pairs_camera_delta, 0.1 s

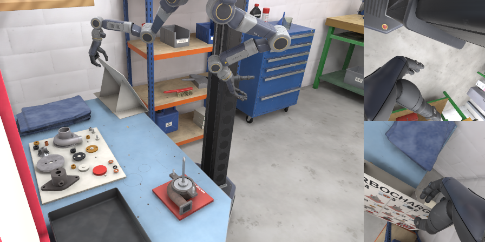R -493 -367 1837, 38 63 68, -77 62 -15, 40, tips 15 19 124, 24 74 125, 6 74 125, -10 40 66, -21 39 59. L 340 -177 1515, 98 12 13, 17 -70 -69, 96, tips 15 12 123, 21 -106 124, 4 -106 125, -13 -107 122, -28 -104 102. Base. Camera 869, 3 -86 -50

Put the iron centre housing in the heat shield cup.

R: position x=-3 y=-6 z=-6 grip=+1 thumb thumb_x=+0 thumb_y=-1 thumb_z=+0 index index_x=+0 index_y=+0 index_z=-1 middle middle_x=+0 middle_y=+0 middle_z=+0 ring ring_x=+0 ring_y=+0 ring_z=+0 little little_x=+0 little_y=+0 little_z=+0 | L: position x=+0 y=+0 z=+0 rotation rx=+0.1 ry=+0.0 rz=+0.0 | base forward=+0 left=+0 turn_left=+0.0
